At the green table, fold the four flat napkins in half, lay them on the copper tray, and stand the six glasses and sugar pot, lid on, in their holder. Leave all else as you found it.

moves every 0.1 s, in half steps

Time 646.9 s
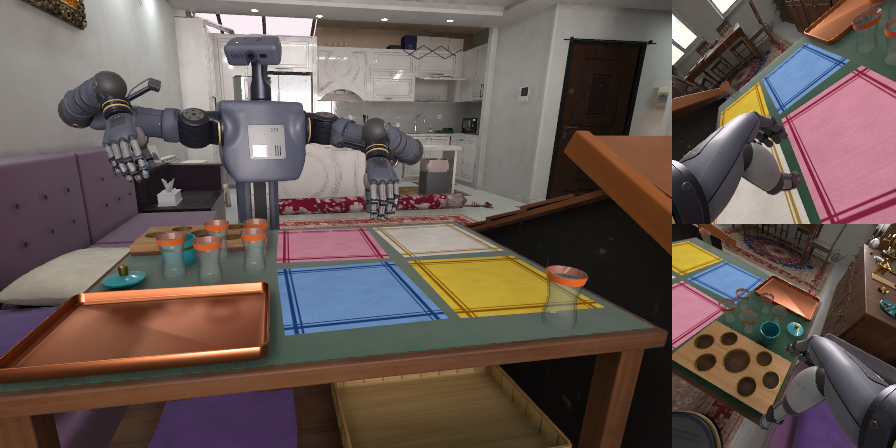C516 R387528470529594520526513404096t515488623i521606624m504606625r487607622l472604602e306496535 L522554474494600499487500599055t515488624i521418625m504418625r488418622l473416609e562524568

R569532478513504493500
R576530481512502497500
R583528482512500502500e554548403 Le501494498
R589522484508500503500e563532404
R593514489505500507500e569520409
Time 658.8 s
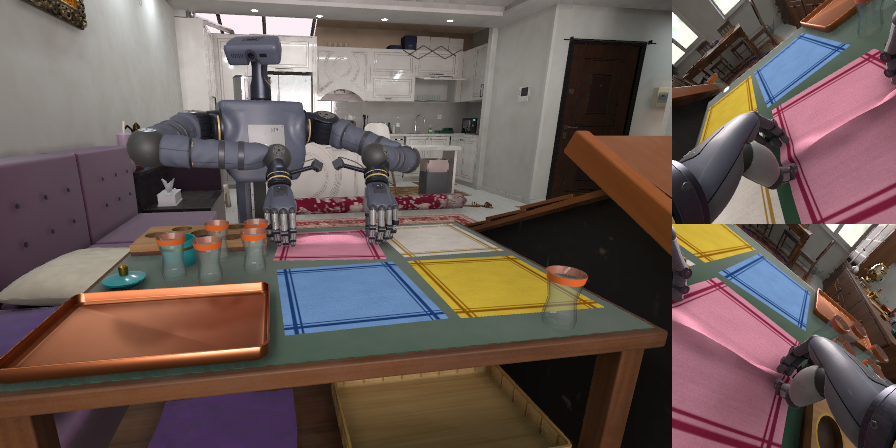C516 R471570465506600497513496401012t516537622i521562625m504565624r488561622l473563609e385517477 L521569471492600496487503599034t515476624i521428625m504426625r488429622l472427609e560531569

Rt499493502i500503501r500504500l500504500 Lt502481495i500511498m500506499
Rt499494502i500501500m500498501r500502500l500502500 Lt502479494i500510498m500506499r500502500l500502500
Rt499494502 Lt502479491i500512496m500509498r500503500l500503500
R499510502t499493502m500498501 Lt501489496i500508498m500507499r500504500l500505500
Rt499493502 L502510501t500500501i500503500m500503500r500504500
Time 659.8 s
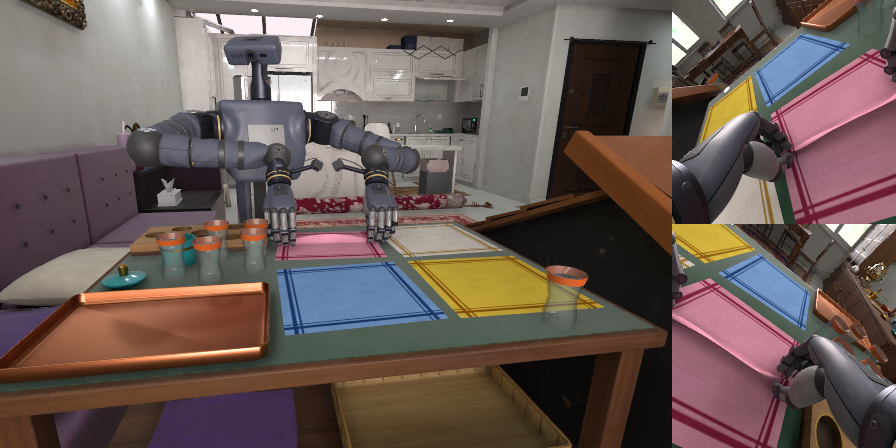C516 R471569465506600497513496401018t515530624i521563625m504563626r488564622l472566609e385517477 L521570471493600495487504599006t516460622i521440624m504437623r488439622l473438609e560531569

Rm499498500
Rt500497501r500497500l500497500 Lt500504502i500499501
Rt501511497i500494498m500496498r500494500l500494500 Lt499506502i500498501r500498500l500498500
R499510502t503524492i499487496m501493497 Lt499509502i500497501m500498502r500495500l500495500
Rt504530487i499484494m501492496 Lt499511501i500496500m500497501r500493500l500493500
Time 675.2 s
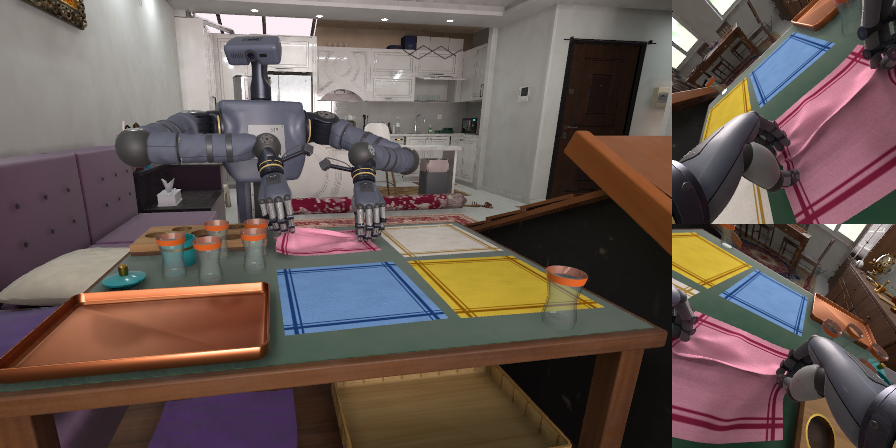C516 R471562465520598500512497401000t514545622i519556625m503552624r487550622l472552609e378516477 L515569475498600498487502599035t514484625i521434626m504434626r488434622l472431609e559532567

Lt501493500i500505500m500506500r500506500l500505500
Lt500497500i500505500m500506500r500506500l500505500
L501508498i500506500m500506499r500506500l500505500
Li500506500m500506499r500506500l500505500
Li500506500m500506500r500506500l500505500
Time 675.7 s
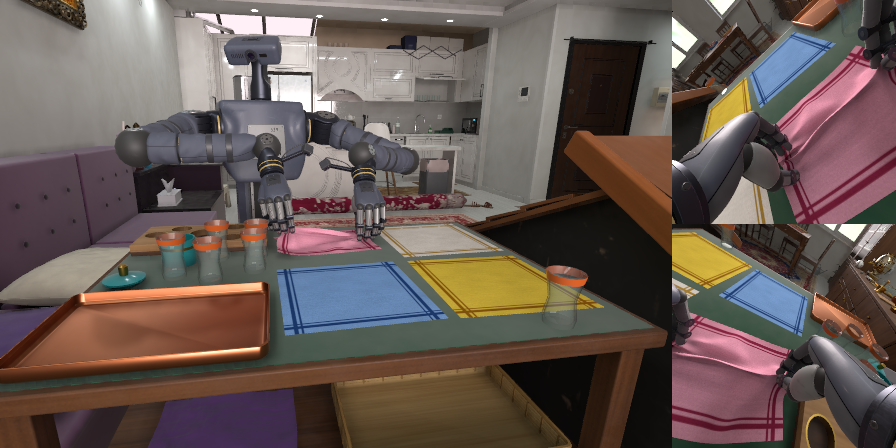C516 R471562465520598500512497401000t514545622i519556625m503552624r487550622l472552609e378516477 L515569475498600498487502599028t514485625i521441626m504443625r488442622l472438609e559532567

Li500506500m500505500r500506500l500505500
L500510500i500506500m500505500r500506500l500505500
Li500506499m500506499r500506500l500505500
Li500507499m500505500r500505499l500505500
L501508498t501489499i500503499m500501500l500506500
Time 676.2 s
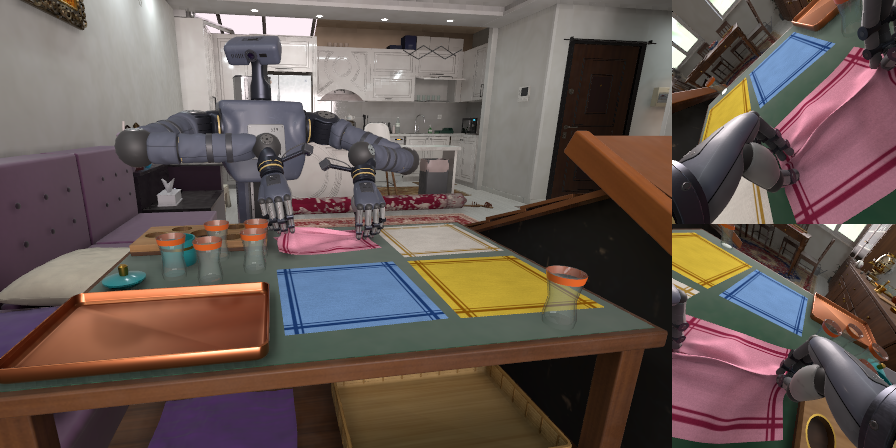C516 R471562465520598500512497401000t514545622i519556625m503552624r487550622l472552609e378516477 L515569475498600498487502599018t514484625i521450625m504451625r487451622l472446609e559532567

Lt502472494i499509496m500503497
Lt504458486i498516492m501507495r500501500
L500508500t505459482i498519490m501510494
Lt505466484m501508496
L500506500i497520490m500508497
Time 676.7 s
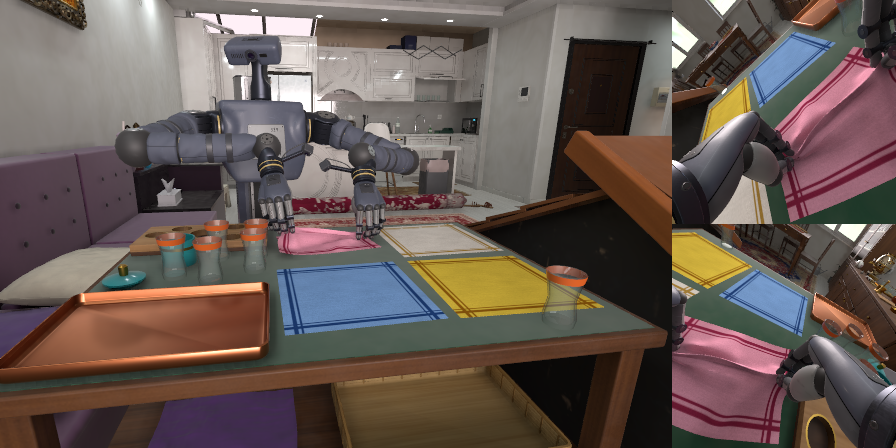C516 R471562465520598500512497401000t514545622i519556625m503552624r487550622l472552609e378516477 L515570475498600498487502599000t514466622i521454624m503456622r487453621l472451609e559532567

Lt505466484i497520489m502508497
Lt505465483
L500508500m500509496
Lt505464482
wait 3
L500508500
hold
hold
R500500500 L500502500
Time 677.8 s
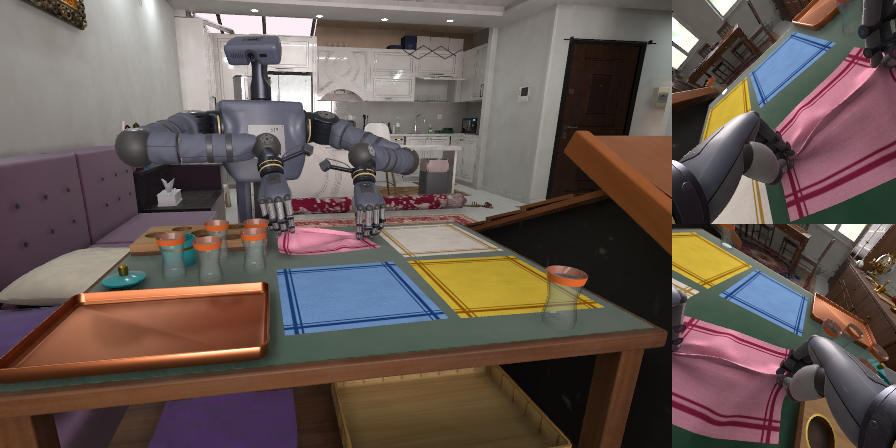C516 R471562465520598500512497401000t514545622i519556625m503552624r487550622l472552609e378516477 L515569475498600498487502599000t515465623i521454624m505456624r487453621l472451609e559532567

L500498500500500503500
R500496503 L500490500499500504500m501509495
R499494504 L501484498498500506500
R499490507 L500480500499500507500
R498490506 L502478501499500507500
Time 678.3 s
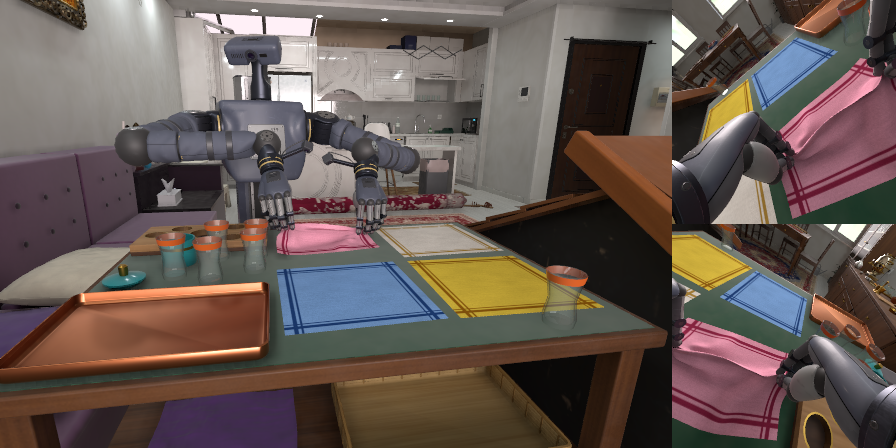C516 R471559466520598500512497401000t514545622i519556625m503552624r487550622l472552609e378516477 L515565475493600497487502599000t515465623i521453624m503456624r487453621l472451609e559531567

R501488506 L503476500498500506500m502508495
R501486506 L501476498498500506500
R501486506 L500476500
R499486504 L502478501500500503500
R498486506500500503500 L500478503500500503500
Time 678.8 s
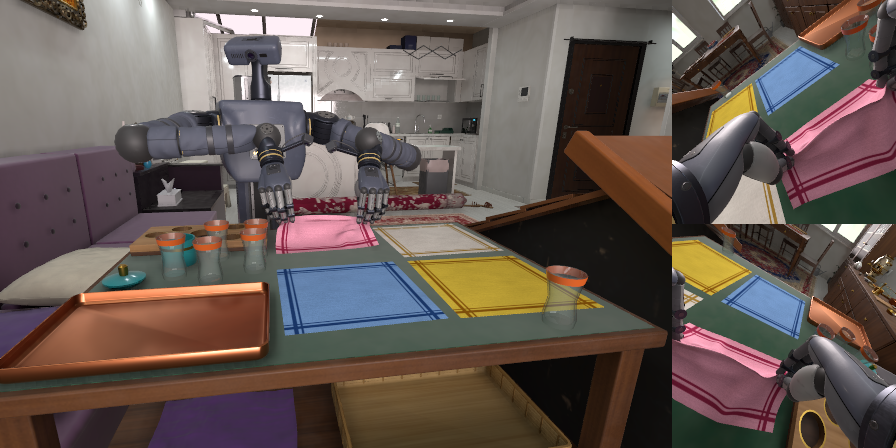C516 R471555467520598500512497401000t514545622i519556625m503552624r487550622l472552609e378514477 L515558475489599496487502599000t515465623i521453624m504455624r487453621l472451609e560529568

R499484507 L502478501500500503500
R501484506 L502478501499500504500
R499484504 L502476501
R499484507 L502476501500500503500
R499484507500500503500 L500478500500500503500
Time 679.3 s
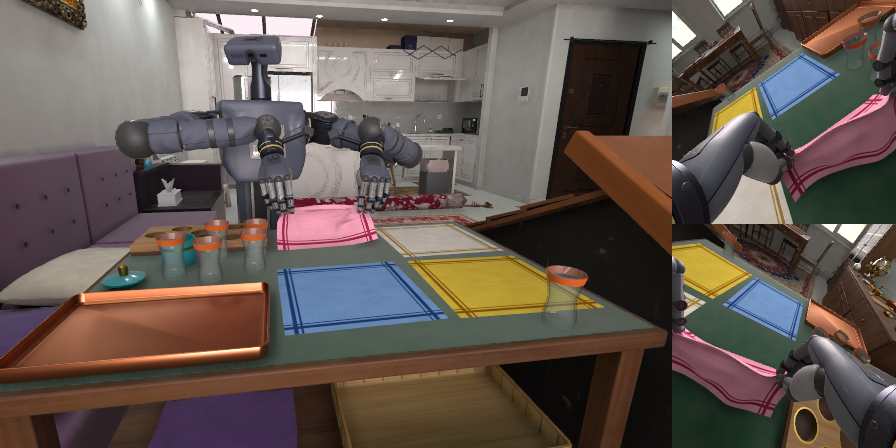C516 R471551469519598500513498401000t514545622i519556625m503552624r487550622l472552609e379511477 L516552475486599496487502599000t515465623i521453624m504455624r487453621l472451609e561527568

R499482504 L502478501500500503500
R500482503 L502478501
R499480504e506476499 L500478503499500502500
R499478504499500502500 L499478502e504482498
R499476504 L502476501
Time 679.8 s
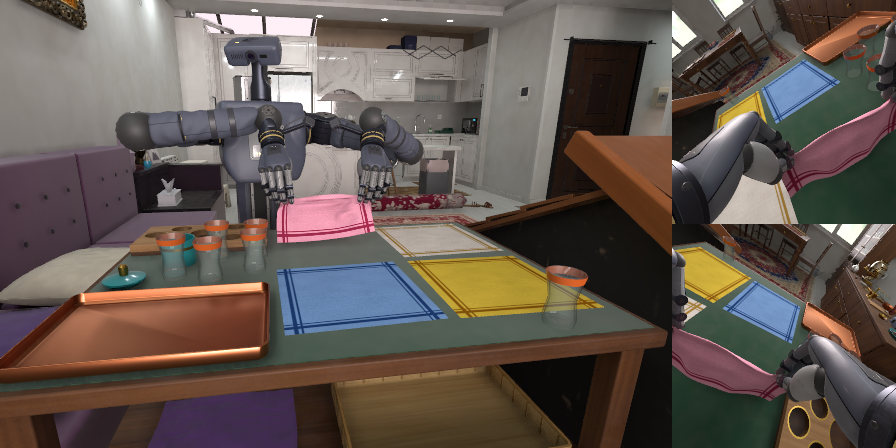C516 R470544470517599499512497401000t514545622i519556625m503552624r487550622l472552609e380507476 L516544475485599495487503599000t515465623i521453624m504455624r487453621l472451609e562524567

R500476503 L500476503
R500480503 L499478502
R499478502 L498476499
R499478502 L499478502
R500476503 L500478503
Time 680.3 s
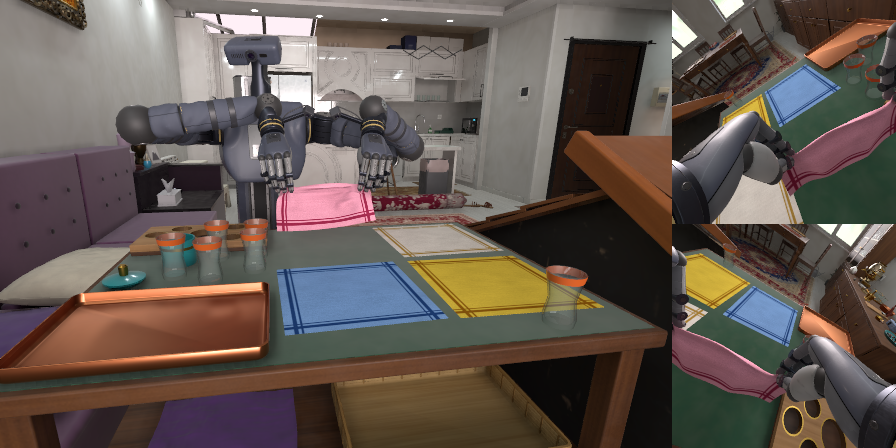C516 R470537471517599500512498401000t514545622i519556625m503552624r487550622l472552609e381503476 L516538476484599496487502599000t515465623i521453624m504455624r487453621l472451609e562520566

R500476503 L500476503
R499478504 L500478503
R499482504 L500480500
R500484503 L500482500
R500486500 L500488500
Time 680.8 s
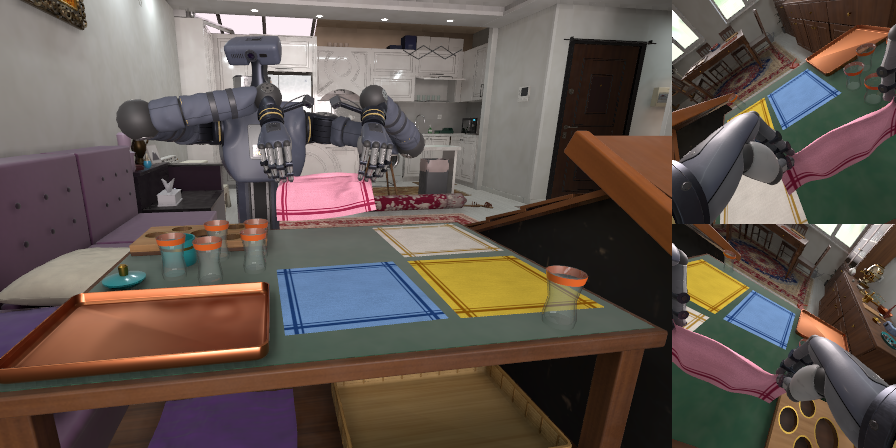C516 R470531471517599500512497401000t514545622i519556625m503552624r487550622l472552609e382500476 L516532476484599495487502599000t515465623i521453624m504455624r487453621l472451609e562518565

R500490500 L500492500
hold
hold
hold
hold
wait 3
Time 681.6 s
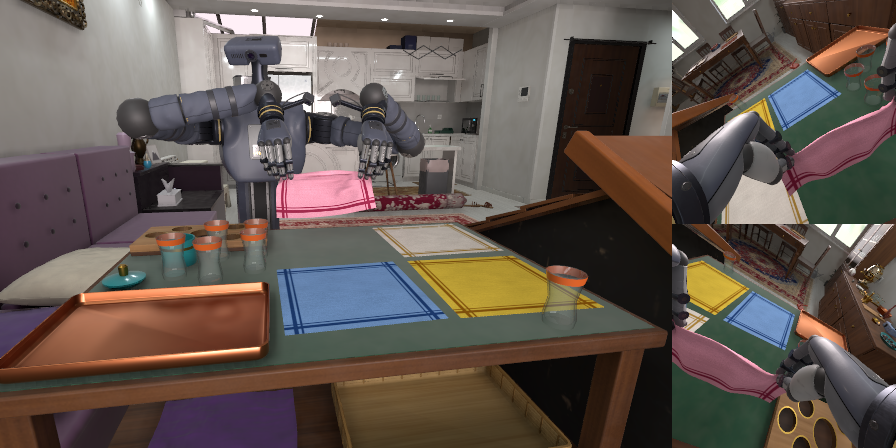C516 R470530471517599500513497401000t514545622i519556625m503552624r487550622l472552609e382499476 L516530476484599496487502599000t515465623i521453624m504455624r487453621l472451609e562517564

R500498500 L500498500
R500484500e502476501 L500484500e500476500
R500468500e502458501 L499468502e500458500
R499458502e502450501 L500458503e500452500
R499460502e502454501 L500462503e500454500
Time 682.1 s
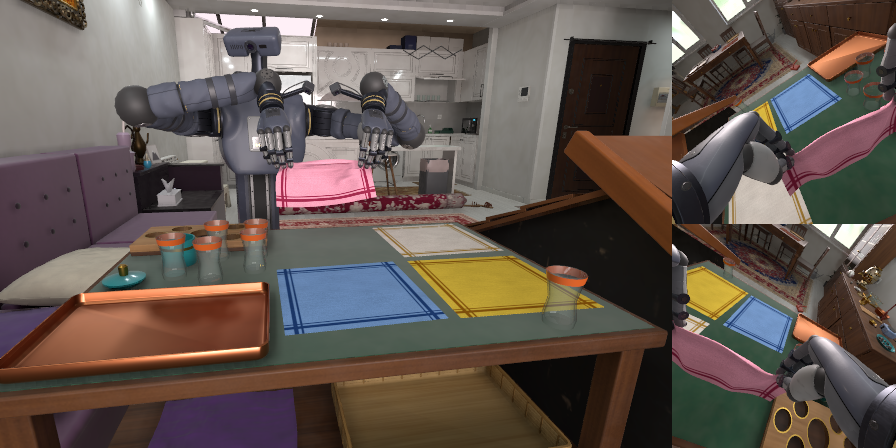C516 R470523471517599500513497401000t514545622i519556625m503552624r487550622l472552609e382493476 L516524476485599496487502599000t515465623i521453624m504455624r487453621l472451609e562510564

R500470500e502462501 L500470500e500462500
R500486500 L500484500e498478496
Le498492496
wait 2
L500502500
hold
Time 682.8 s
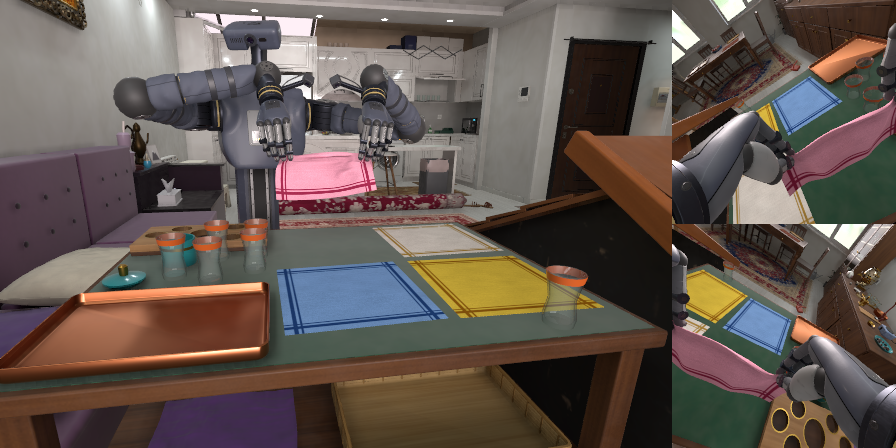C516 R470519472517599500513497401000t514545622i519556625m503552624r487550622l472552609e382488476 L516519476484599496487502599000t515465623i521453624m504455624r487453621l472451609e562506564

B502500500
B510500500
B520500500
B522500500
R502506494502500501500 B513500500
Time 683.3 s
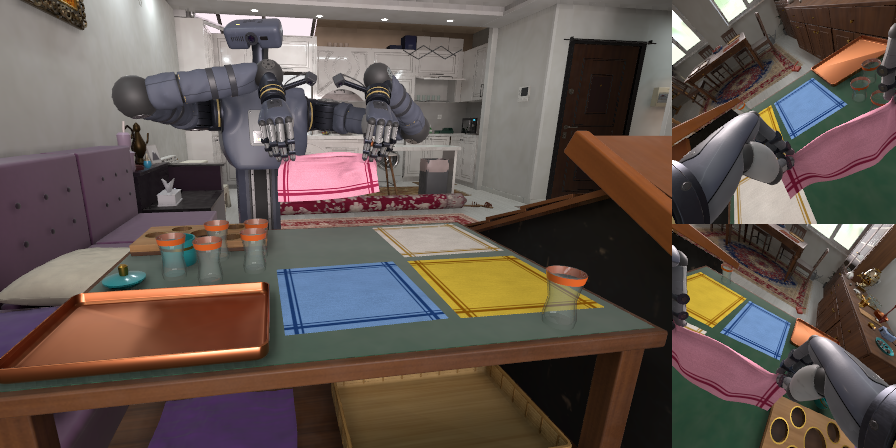C516 R473519465517599500512497401000t514545622i519556625m503552624r487550622l472552609e384488470 L518519470484599496487502599000t515465623i521453624m504455624r487453621l472451609e564506558

hold
hold
B501500500
B503500500
B504500500
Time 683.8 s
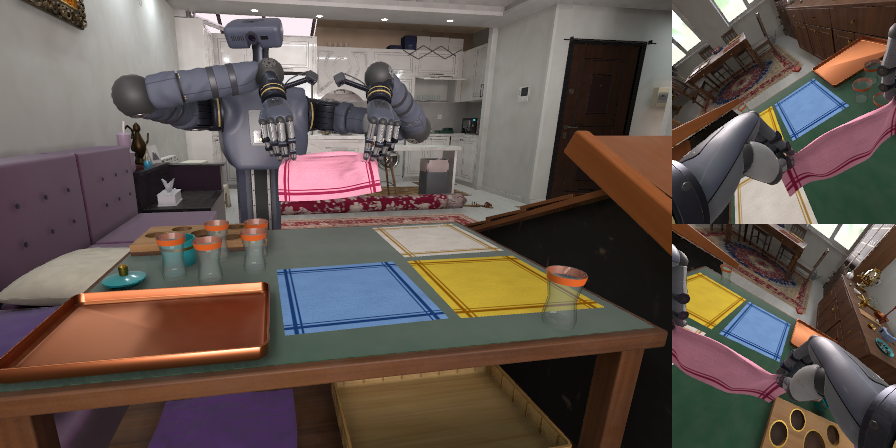C516 R473518464517599500513497401000t514545622i519556625m503552624r487550622l472552609e385488469 L519519469485599495487503599000t515465623i521453624m504455624r487453621l472451609e565506557

B505500500
B506500500
B506500500
B507500500
B508500500
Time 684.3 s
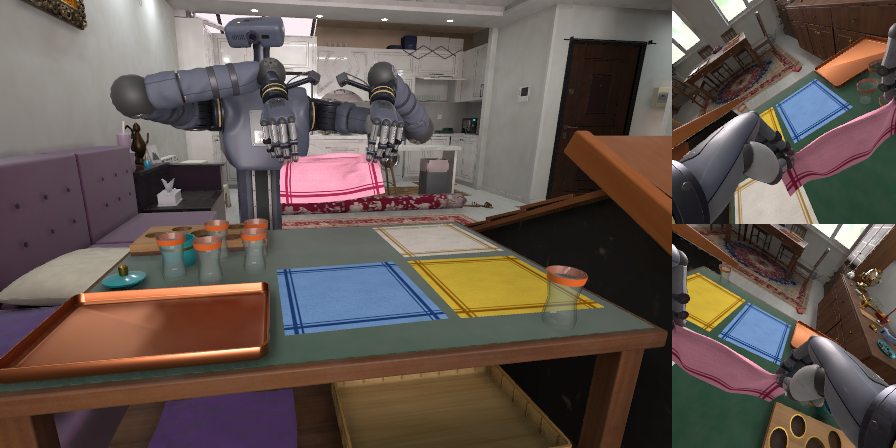C516 R475519461516599500513498401000t515545622i519556625m503552624r487550622l472552609e386488466 L520519466485599496487502599000t515465623i521453624m504455624r487453621l472451609e566506554

B509500500
B509500500
B509500500
B509500500
B510500500
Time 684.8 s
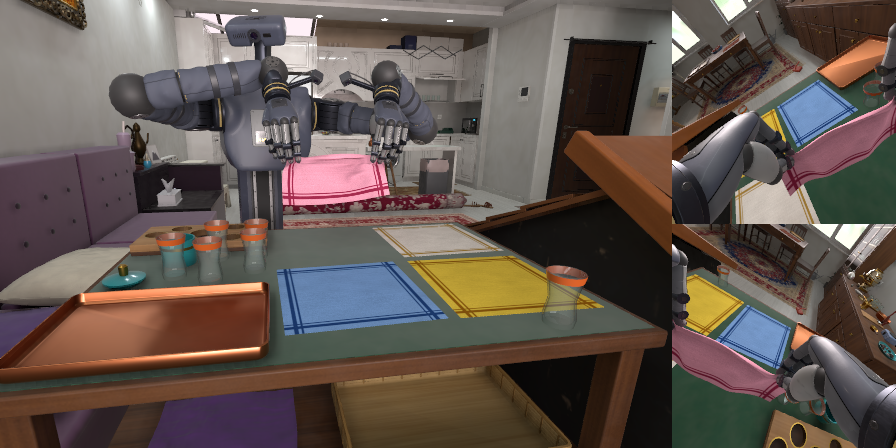C516 R476519457516599500513498401000t515545622i519556625m503552624r487550622l472552609e388488461 L522519461484599496487502599000t515465623i521453624m504455624r487453621l472451609e568506549

B511500500
B511500500
B510500500
B510500500
B510500500
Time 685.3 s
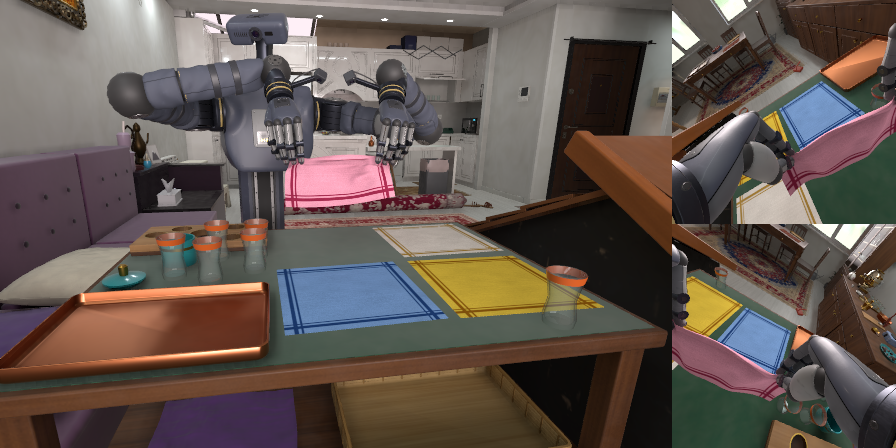C516 R479519451516599500513498401000t515545622i519556625m503552624r487550622l472552609e390488456 L524519455484599496487502599000t515465623i521453624m504455624r487453621l472451609e570506544

B510500500
B510500500
B510500500
B510500500
B509500500
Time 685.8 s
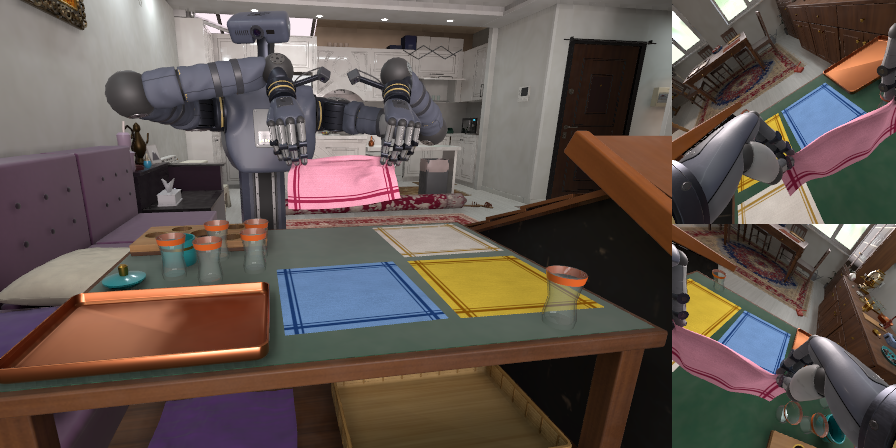C516 R481519446516599500513498401000t515545622i519556625m503552624r487550622l472552609e392488450 L526519450484599496487502599000t515465623i521453624m504455624r487453621l472451609e572506538

B508500500
B508500500
B507500500
B506500500
B505500500
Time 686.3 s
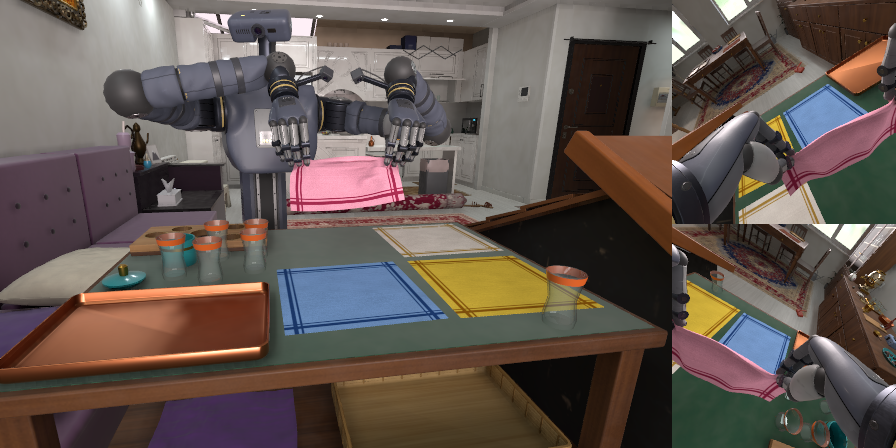C516 R482519442516599500513498401000t515545622i519556625m503552624r487550622l472552609e394488447 L528519446484599496487502599000t515465623i521453624m504455624r487453621l472451609e574506535

B505500500
B504500500
B503500500
B502500500
hold
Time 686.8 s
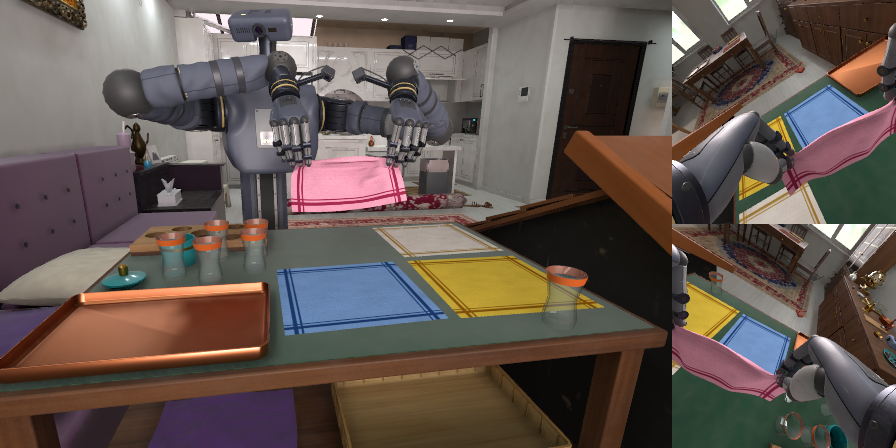C516 R483519440516599500513498401000t515545622i519556625m503552624r487550622l472552609e395488445 L529519445484599496487502599000t515465623i521453624m504455624r487453621l472451609e574506533

hold
hold
hold
hold
hold
hold
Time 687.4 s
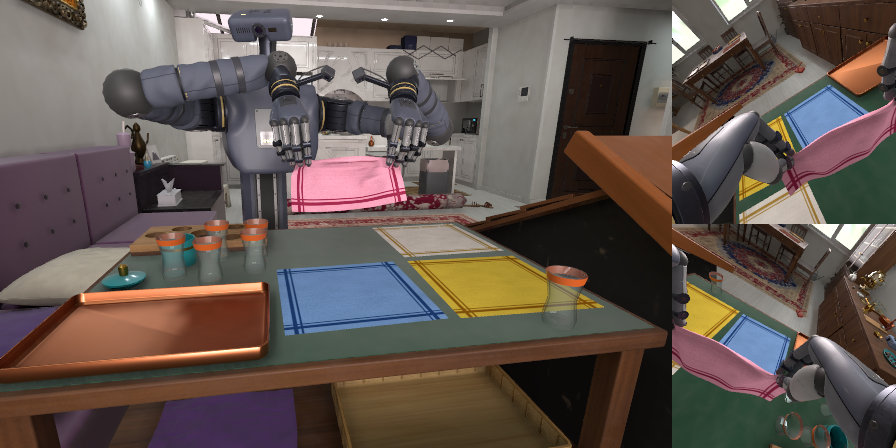C516 R483519440516599500513498401000t515545622i519556625m503552624r487550622l472552609e395488445 L529519445484599496487502599000t515465623i521453624m504455624r487453621l472451609e575506533

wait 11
B500500497
B500500486
B500500470
R496502499 L496502499 B500500454
R494502498 L494502498 B500500442
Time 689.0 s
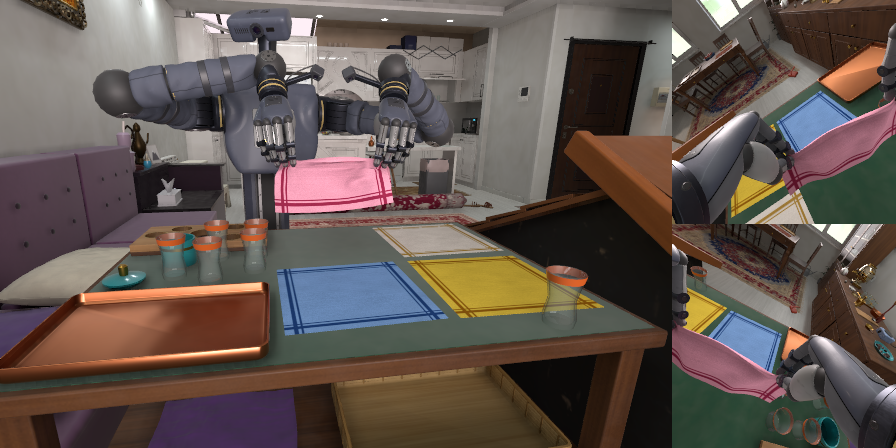C516 R473519437516599498504498400000t515545622i519556625m503552624r487550622l472552609e385488449 L519519438484599497495502600000t515465623i521453624m504455624r487453621l472451609e571506522

B500500436
R497502500 B500500437
B500500443
B500500454
B500500469
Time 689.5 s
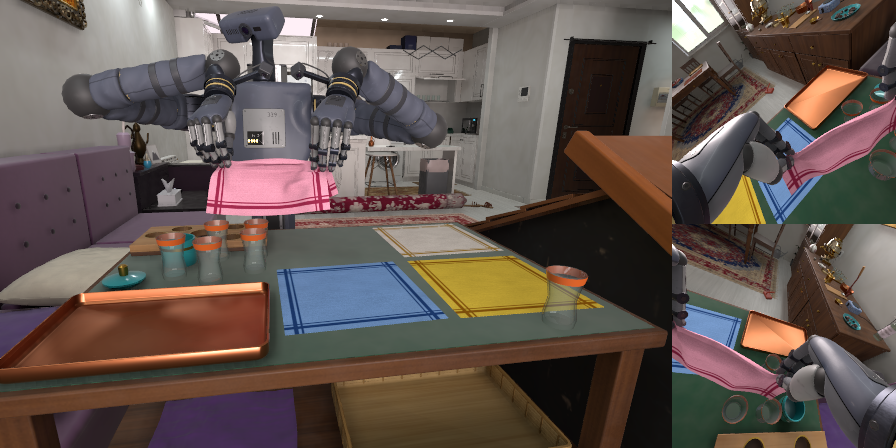C516 R443519433516599495482498402000t515545622i519556625m503551624r487550622l472552609e360488465 L488519424484599501518502598000t515465623i521453624m504455624r487453621l472451609e558506494

R504502501 B500500486
R507502501 L504502501
hold
hold
hold
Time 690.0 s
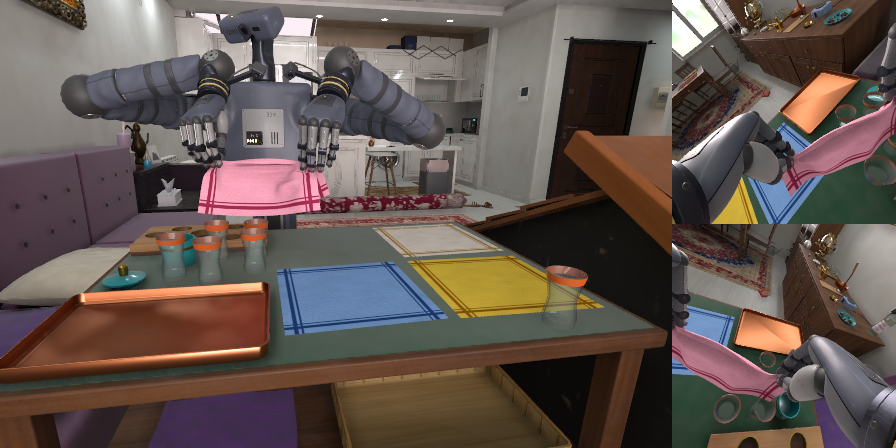C516 R440519434515599495479498402000t515545622i519557625m503551624r487550622l472552609e358488467 L485519423484599501520502598000t515465623i521453624m504455624r487453621l472451609e557506491

hold
hold
hold
hold
hold
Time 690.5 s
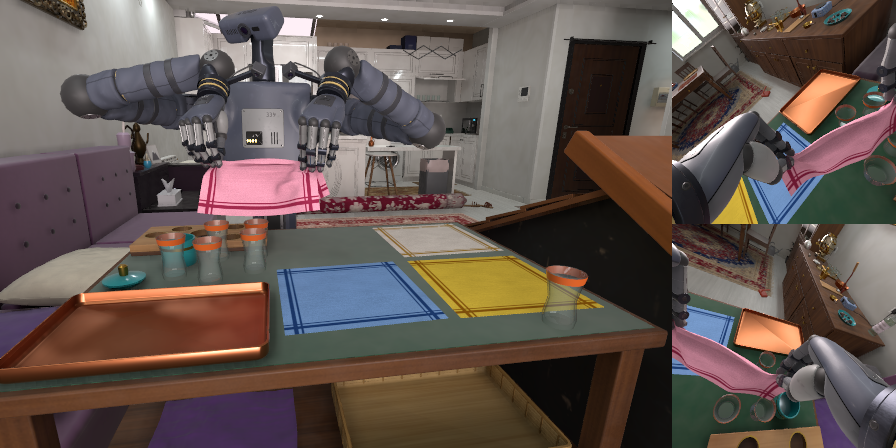C516 R440519434515599495480498402000t515545622i519557625m503551624r487550622l472552609e358488467 L485519423484599501520502598000t515465623i521453624m504455624r487453621l472451609e557506491

hold
hold
R495502491497498500500 L495502493497498500500
R489502479494496501500 L491504485494496501500
R485504468493494499500 L485504478493496499500
R479504458490494500500 L480504471490494500500
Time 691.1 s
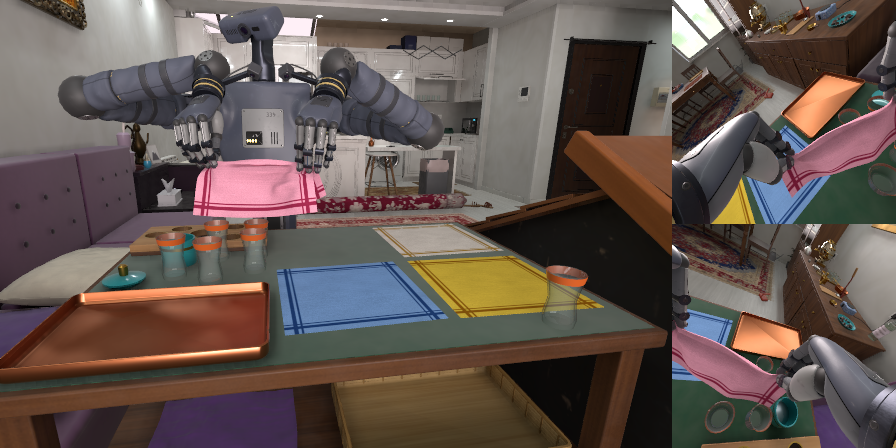C516 R439519430515598492482495402000t515545622i519556625m503551624r487550622l472552609e356489468 L484520421484599498518505598000t515465623i521453624m504455624r487453621l472451609e555506490

R476504450487492500500 L476506466487492500500
R474504446484490500500 L474506462486490502500
R473504443484490500500 L474506459484490500500
R472504442484492500500e474502513 L473508460484490500500
R472502442484492500500 L473508460484490500500
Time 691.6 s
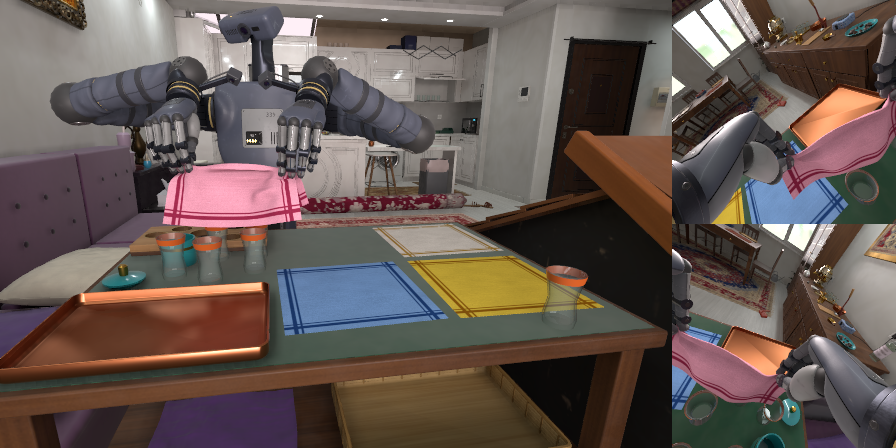C516 R431519413516597480491481402000t515545622i519556625m503551624r487550622l472552609e349492471 L476521409484597483509519598000t515465623i521453624m504455624r487453621l472451609e548508485

R473502443486490499500 L474506462484490500500
R472504442487490500500 L475506460484490500500
R472504442484490500500 L474506459484490500500
R473504443484490500500 L473508460487490500500
R473504443484492500500 L473508460487490500500t505464482
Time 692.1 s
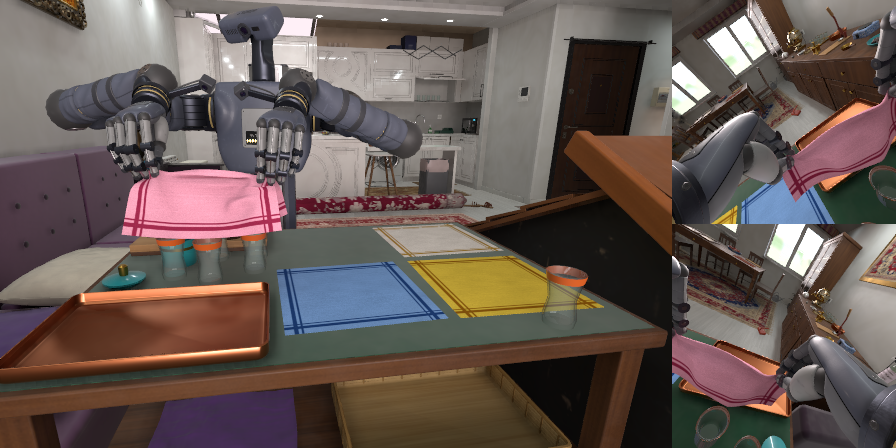C516 R424519397518593469500468405000t515545622i519556625m503552624r487550622l472552609e344495474 L469522397487594469500532595000t515465623i521453624m504455624r487453621l472451609e539511479

R472504442484492500500e489502507 L473506460484490500500
R472504442484490500500 L474506459484490500500
R472502442484490500500 L475508460484490500500e466502485
R473506443486490499500 L477512461484490500500e467500487
R478512441483490499500 L481514459484490500500t505464481
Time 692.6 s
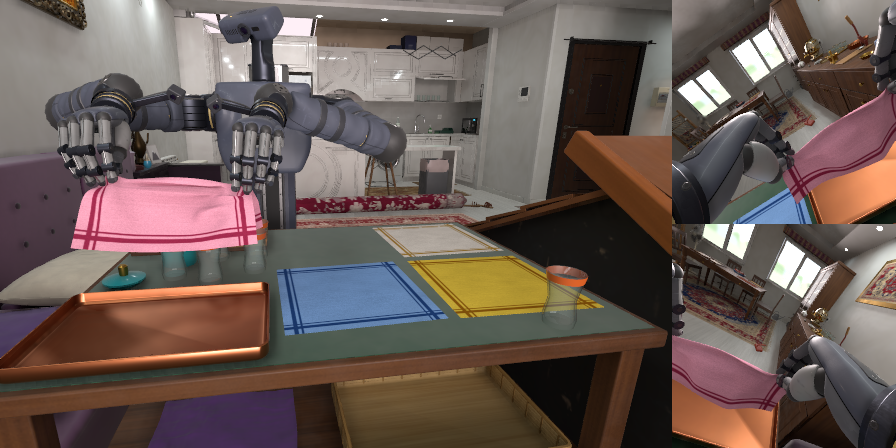C516 R417520381521589459508456410000t515545622i519556625m503552624r487550622l472552609e343497475 L462523386490589456492543590000t515464623i521453625m504455625r487453621l472451609e529513475

R482516442483490499500 L482516458482490501500
R487522446481494498500 L486522456480492499500
R490526449478498498500 L489528456478496498500
R497532452477498497500 L494534457477500497500
R502534456477500497500 L498538458477500497500
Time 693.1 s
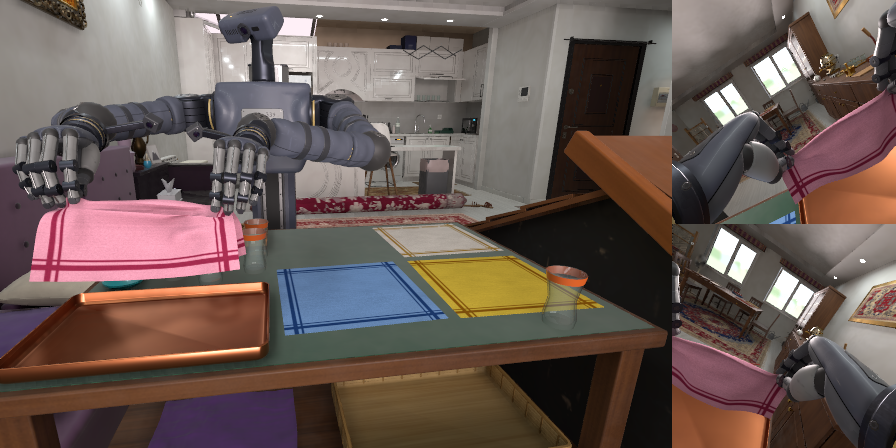C516 R413525364525579444513440421000t514545622i519556625m503552624r487550622l472552609e347506473 L459529372494578438487561578000t515464623i521453625m504455625r487453621l472451609e520518474

R505540458477500497500 L504540457477500497500
R505542458475500496500 L507542459477500497500
R504540462478500495500 L506538464480500497500
R505534468482502496500 L505534468482500496500e474510500
R504524475484502498500 L504526475486500499500
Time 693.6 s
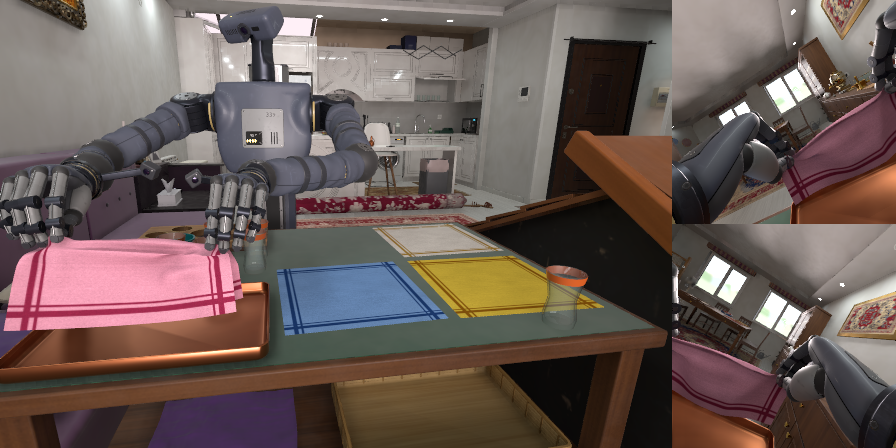C516 R415535353528565430511425435000t515545622i519556625m503552624r487550622l472552609e360525472 L460539360496565424490575565000t515464623i521453625m504455624r487453621l472451609e512525474

R504522482488500498500 L504520482488500498500
R502514491 L503512492
L501504498
hold
hold
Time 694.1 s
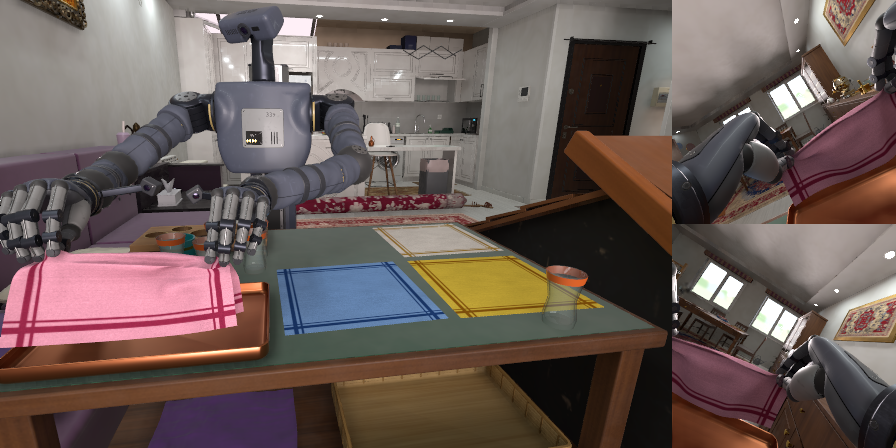C516 R415538350528562427510422438000t515545622i519556625m503552624r487550622l472552609e366530473 L460541358497561421490578561000t515464623i521453625m504455624r487453621l472451609e509526474

hold
hold
hold
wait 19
R500506500 L500506500
R500510497502500501500 L500510497503500500500
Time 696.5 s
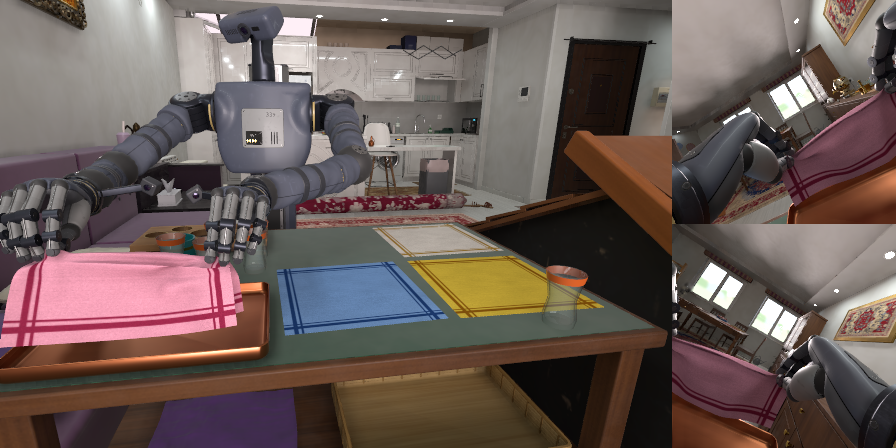C516 R415538350528561426510422439000t515545622i519556625m503552624r487550622l472552609e366530473 L460541358497561421490578561000t515464623i521453625m504455624r487453621l472451609e509526475

R500516497504500501500 L500514497504500501500
R500518497504500501500 L500516497506500502500
R501522496507500501500 L501520496506500502500
R502524497507500501500 L501522496507500501500
R501524498509500502500 L501522498509500502500
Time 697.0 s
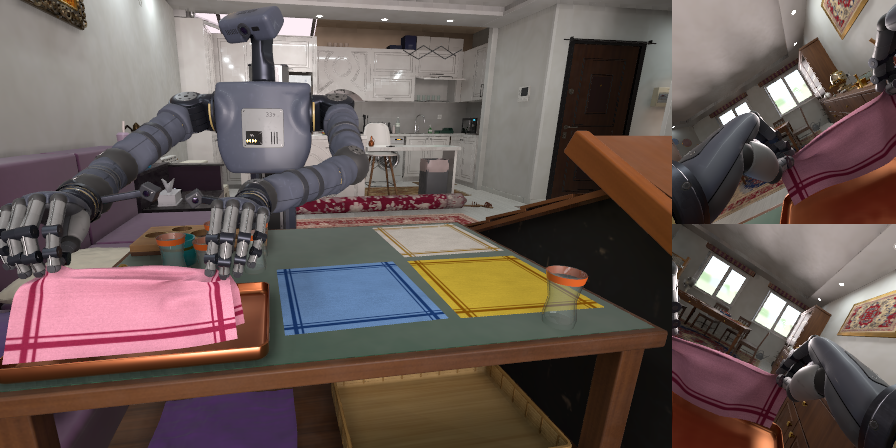C516 R415542349528565430511425435000t515545622i519556625m503552624r487550622l472552609e367528472 L460545357496565424489575565000t515464623i521453625m504455625r487453621l472451609e507526474

R499524502509500502500 L499522502509500502500
R498520506507502501500 L498520506509500502500
R497522513509500502500 L498520512509500502500
R498518516509500502500 L498516516507500501500
R496514518507500501500 L498514519507500501500
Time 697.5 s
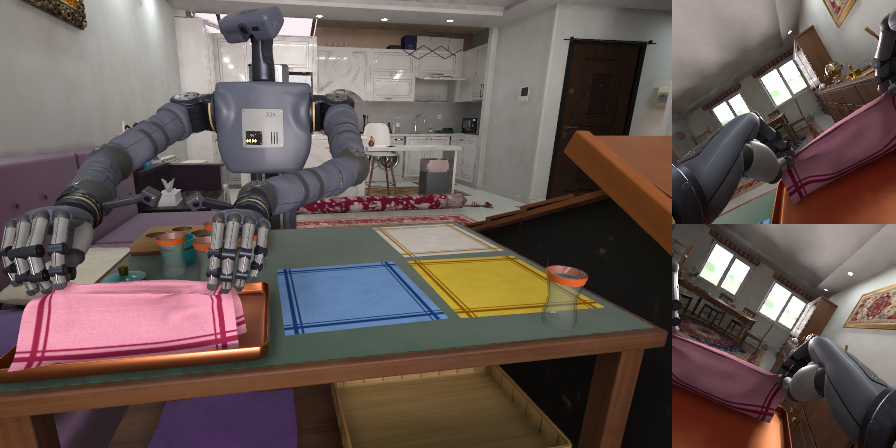C516 R415548352526572435512431428000t515545622i519556625m503552624r487550622l472552609e363525472 L460551359495572430488569572000t515464623i521453625m504455625r487453621l472451609e508528475

R498516519509500502500 L498512519509500502500
R498516519509500502500 L498512519509500502500
R496516518509500502500e476474499 L496512518510500500500
R498516516509500502500e478472498 L498514516510500500500
R498514516512500502500r500499500e483478499 L498512516509500502500
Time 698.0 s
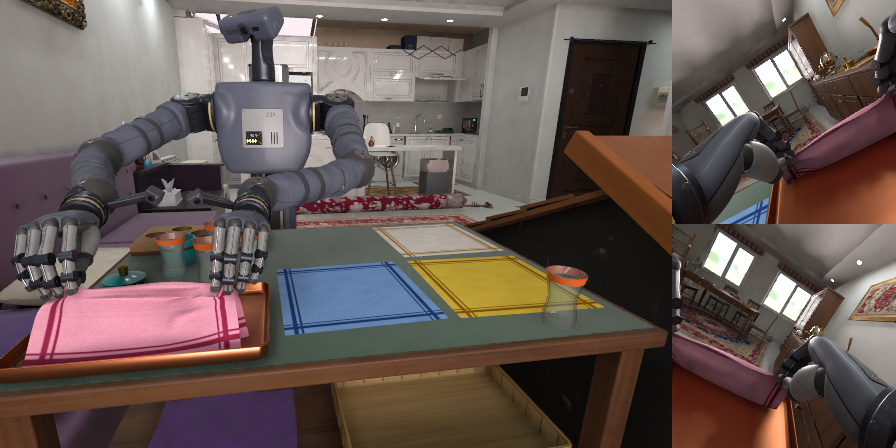C516 R414552357525577441512437423000t515545622i519556625m503552624r487550622l472552609e358522472 L459554365494577437487562577000t515464623i521453625m504455625r487453621l472451609e511529476

R499516517512498502500e484482500 L498514516509500502500
R498514516509500502500e484480500 L499512514509500502500
R497514513507500501500e486482502 L497510513509500502500
R500512510507500501500e491484498 L497508510507500501500
R499508507e493486499 L501506506e507490495
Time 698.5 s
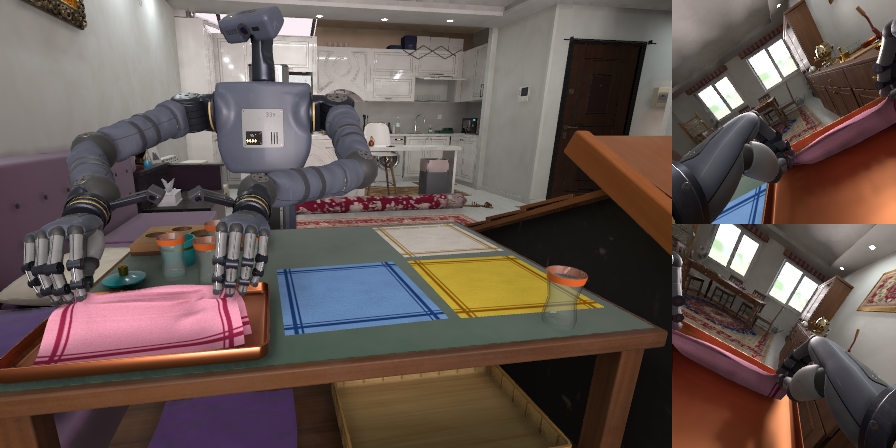C516 R413556361525582448513444418000t515545622i519556625m503552624r487549622l472552609e355519472 L458557369493582443486556582000t515464623i521453625m504455625r487453621l472451609e513529476

R499504504502500501500 L500504503503500500500
hold
hold
hold
hold
hold
